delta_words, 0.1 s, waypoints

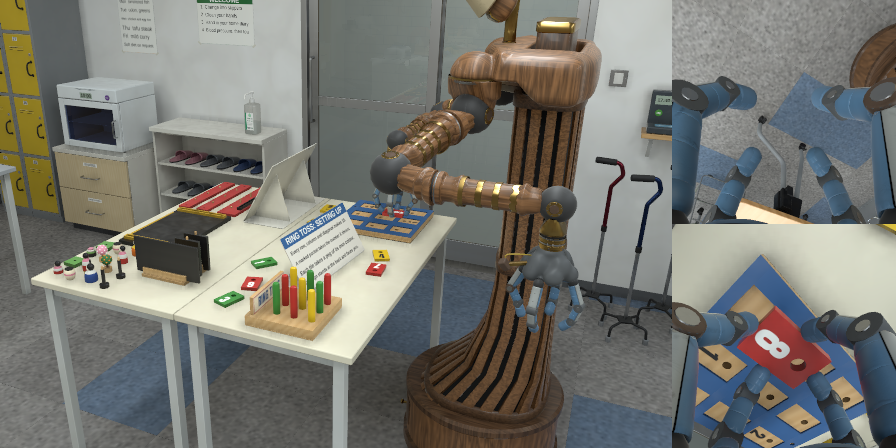R 237 882 2400, 0 100 0, -93 0 36, 77, tips 0 -47 179, 36 0 179, 0 49 178, -35 0 179. L 493 760 1343, 0 100 0, -80 0 60, 80, tips 0 49 179, 49 0 179, 0 -50 179, -50 0 179. Base. Camera 1755, 0 37 93, 100 -1 0

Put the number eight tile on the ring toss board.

R right 16 down 19 away 7 cw 2 close 15t500508497i488500495m500489497r511500495 L near 1 close 1t500500501i500500499m500501499r501500499 B500500500
